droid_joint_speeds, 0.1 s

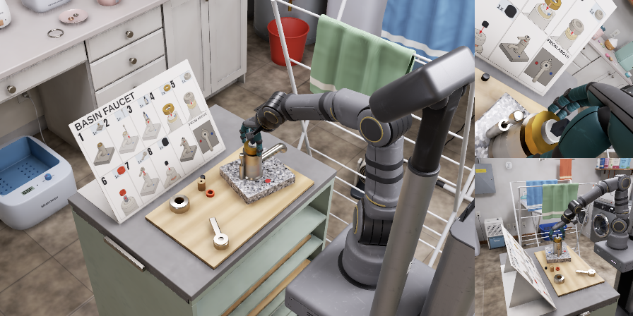R joints 53 3 48 117 -22 28 30, 487 -59 145, -3 0 -100, 94 -34 -3, 56, tips 13 5 104, 20 73 105, 5 74 105. Torso joints 536. Base. Camera -319 912 1212, 50 -56 -66, -75 -66 0

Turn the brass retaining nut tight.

[0.85, 0.33, 0.60, -0.22, 1.39, 0.35, -2.63, 0.31, 0.000, 0.000, 0.000, 0.000, 0.000, 0.000, 0.000, 0.000, 0.000, 0.000, 0.000, 0.000, 0.00]
